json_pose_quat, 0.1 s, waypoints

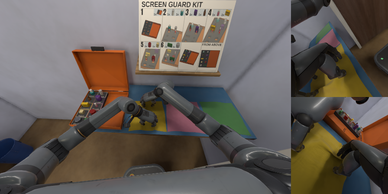R 537 -62 29, 7 -1 -100, 14 99 0, 40, tips 17 19 123, 26 75 125, 6 75 124, -15 76 121. L 391 -47 29, 6 -1 -100, 13 99 -1, 40, tips 17 -18 124, 26 -75 125, 6 -75 125, -15 -75 121. Base. Head -5 50. Camera 127 -7 618, 64 -6 -77, -9 -100 0
{"right": {"position": [0.537, -0.062, 0.029], "rotation": [0.035, 0.069, 0.997, -0.002], "gripper": 0.040, "thumb": [0.017, 0.019, 0.123], "index": [0.026, 0.075, 0.125], "middle": [0.006, 0.075, 0.124], "ring": [-0.015, 0.076, 0.121]}, "left": {"position": [0.391, -0.047, 0.029], "rotation": [0.029, 0.066, 0.997, -0.005], "gripper": 0.040, "thumb": [0.017, -0.018, 0.124], "index": [0.026, -0.075, 0.125], "middle": [0.006, -0.075, 0.125], "ring": [-0.015, -0.075, 0.121]}, "base": [0.000, 0.000, 0.000], "head": [-0.087, 0.874]}

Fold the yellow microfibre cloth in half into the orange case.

{"right": {"position": [0.541, -0.063, 0.022], "rotation": [0.036, 0.069, 0.997, 0.000], "index": [0.026, 0.074, 0.124], "ring": [-0.015, 0.077, 0.121]}, "left": {"position": [0.390, -0.046, 0.021], "thumb": [0.017, -0.019, 0.124], "index": [0.026, -0.075, 0.124], "ring": [-0.015, -0.076, 0.121]}, "base": [0.000, 0.000, 0.001], "head": [-0.085, 0.873]}
